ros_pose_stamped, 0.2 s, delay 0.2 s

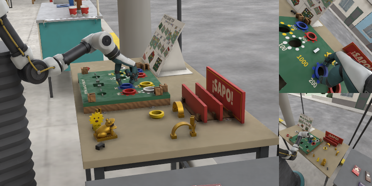R 539 -288 74, -1 0 -100, 97 -25 -1, 38, tips 15 20 125, 24 72 126, 6 73 125, -10 40 66, -21 39 59. Base. Camera -555 -1677 600, 61 73 -31, 76 -65 -4
pose: {position: {x: 0.5392, y: -0.2877, z: 0.0741}, orientation: {x: -0.792, y: -0.611, z: 0.005, w: 0.001}}
gripper: {position: 0.0378}
thumb: {thumb_x: 0.0154, thumb_y: 0.0199, thumb_z: 0.1246}
index: {index_x: 0.0240, index_y: 0.0721, index_z: 0.1255}
middle: {middle_x: 0.0063, middle_y: 0.0733, middle_z: 0.1255}
ring: {ring_x: -0.0098, ring_y: 0.0398, ring_z: 0.0661}
little: {little_x: -0.0211, little_y: 0.0388, little_z: 0.0594}
base: {forward: 0.0000, left: 0.0000, turn_left: 0.000}

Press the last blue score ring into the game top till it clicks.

pose: {position: {x: 0.5341, y: -0.2869, z: 0.0529}, orientation: {x: -0.792, y: -0.610, z: 0.003, w: 0.000}}
gripper: {position: 0.0183}
thumb: {thumb_x: 0.0157, thumb_y: 0.0313, thumb_z: 0.1220}
index: {index_x: 0.0228, index_y: 0.0658, index_z: 0.1242}
middle: {middle_x: 0.0063, middle_y: 0.0666, middle_z: 0.1236}
ring: {ring_x: -0.0098, ring_y: 0.0403, ring_z: 0.0634}
little: {little_x: -0.0212, little_y: 0.0392, little_z: 0.0570}
